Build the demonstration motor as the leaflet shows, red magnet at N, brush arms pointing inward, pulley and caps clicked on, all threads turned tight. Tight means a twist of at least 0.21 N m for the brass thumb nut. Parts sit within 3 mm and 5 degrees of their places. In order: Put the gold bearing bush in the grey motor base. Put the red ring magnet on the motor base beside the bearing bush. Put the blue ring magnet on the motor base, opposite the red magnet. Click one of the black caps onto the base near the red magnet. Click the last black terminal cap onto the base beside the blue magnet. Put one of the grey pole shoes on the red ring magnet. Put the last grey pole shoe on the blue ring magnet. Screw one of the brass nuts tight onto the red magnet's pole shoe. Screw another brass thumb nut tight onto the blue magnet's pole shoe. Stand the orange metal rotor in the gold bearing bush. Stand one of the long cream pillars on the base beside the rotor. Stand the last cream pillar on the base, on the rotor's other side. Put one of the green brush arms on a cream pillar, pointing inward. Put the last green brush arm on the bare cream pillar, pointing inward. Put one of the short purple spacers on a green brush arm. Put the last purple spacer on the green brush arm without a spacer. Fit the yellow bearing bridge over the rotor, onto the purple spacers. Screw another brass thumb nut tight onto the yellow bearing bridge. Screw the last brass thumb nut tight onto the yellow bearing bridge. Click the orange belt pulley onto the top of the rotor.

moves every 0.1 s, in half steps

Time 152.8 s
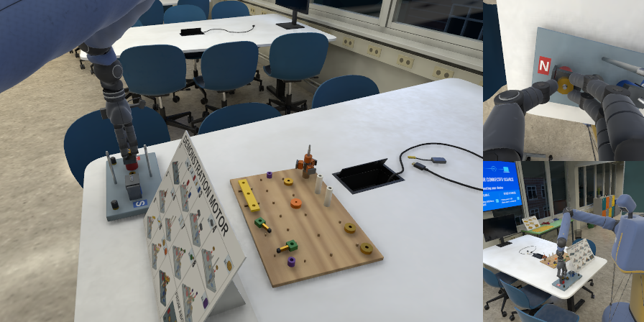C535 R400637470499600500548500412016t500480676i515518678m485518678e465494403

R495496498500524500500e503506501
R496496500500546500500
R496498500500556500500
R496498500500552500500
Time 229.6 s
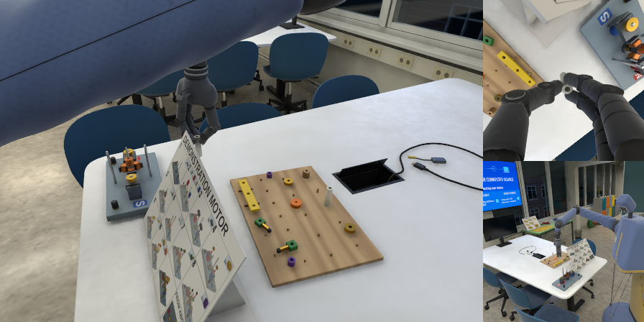C535 R460610443494600503411494545001t500488676i515509677m485513678e510497346

R386480506499494503500t500512495i500495498m500487495e474486549
R386482506499494503500t500510495i500495498m500488495e471490553
R386484506501492502500t500509496i500496498m500489495e467490557
R388486505501492502500t500510495i500495498m500488495
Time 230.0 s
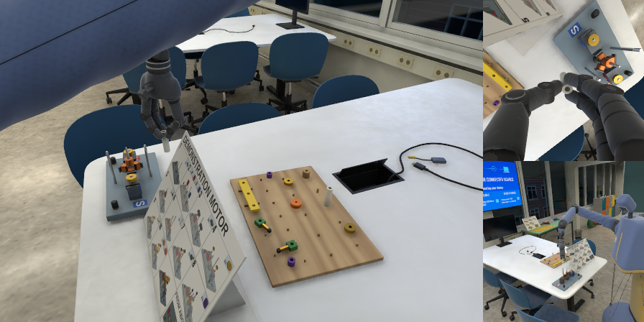C535 R437607444494600503409493540001t500488676i515510677m485513678e503493357

R388484505501494502500t500510496i500496499
R386486506498494501500t500509496i500497499m500489496
R386488506498494501500e453490566
R391492506501492502500e451492562
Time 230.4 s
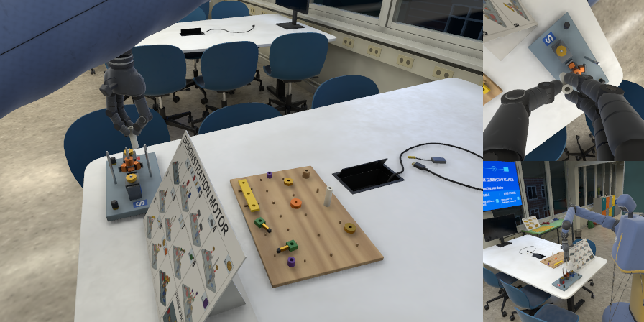C535 R414605446494600502407493536001t500488676i515510677m485513678e494491371

R405494504501492502500t500510496i500496498m500488495e458494552
R419498502
R439502502501496502500
R455506503501496502500t500509496i500497499m500489495
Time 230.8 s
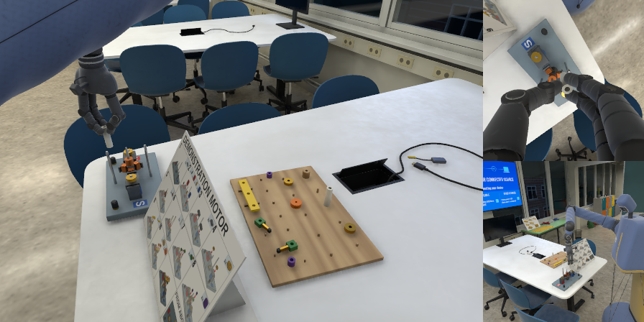C535 R398604446493600502406493533001t500488676i515510677m485513678e485489381

R477504502
hold
hold
hold
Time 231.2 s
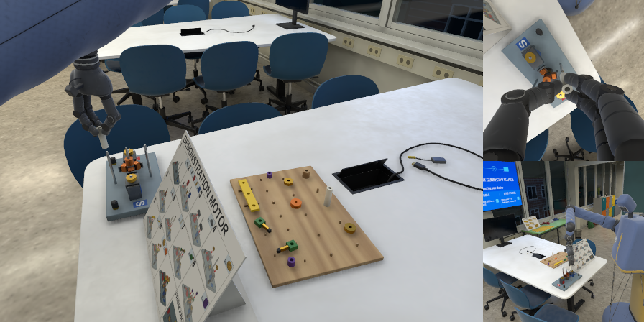C535 R394605447493600502405492531001t500488676i515510677m485513678e484490383

R498506496
R498512496503500501500
R500514496
R500512496503500501500
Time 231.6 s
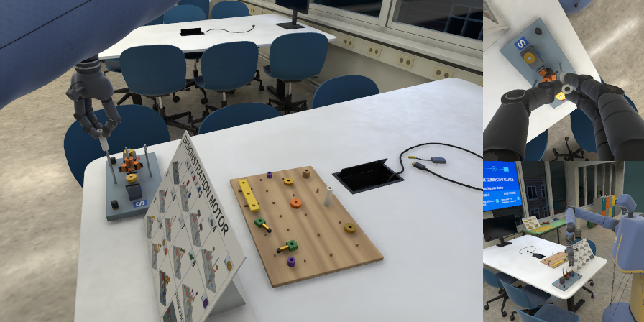C535 R395608446492600503405491531001t500488676i515510677m485513678e485492383

R498510496
R497506499
R497504499
R497504499
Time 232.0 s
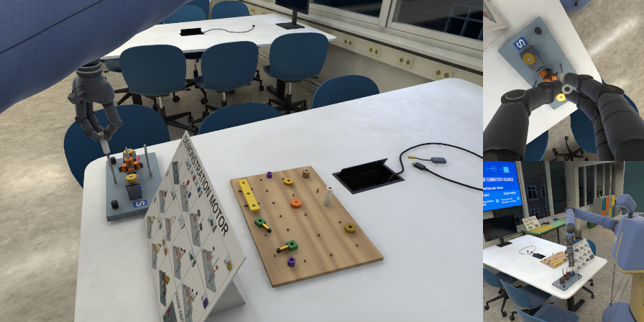C535 R395610446492600504405491531001t500488676i515510677m485513678e486494383

R497504499
hold
hold
hold
R496508500499500498500
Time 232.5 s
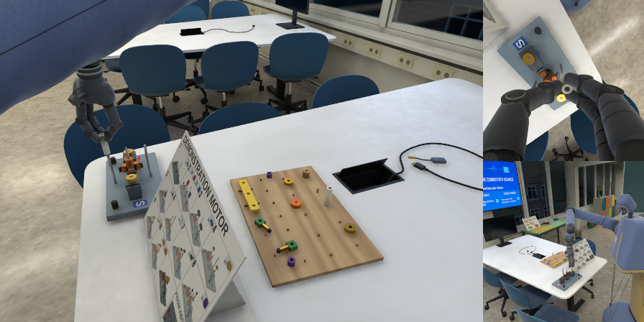C535 R395611446492600504405491531001t500488676i515510677m485513678e486494383

R496518500
R497518499497500499500
R497510499e501504502
hold
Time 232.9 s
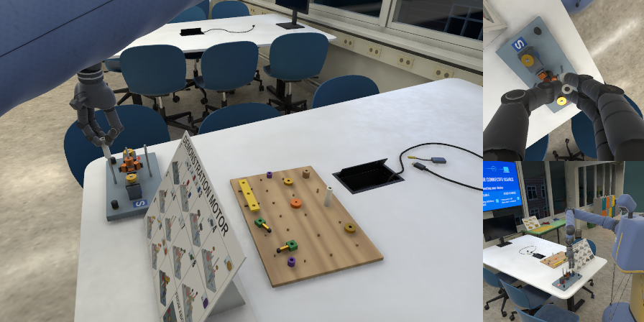C535 R395614446492600503405492531001t500488676i515510677m485513678e485496385

R496498500
R497500497
R500500496
R502500499
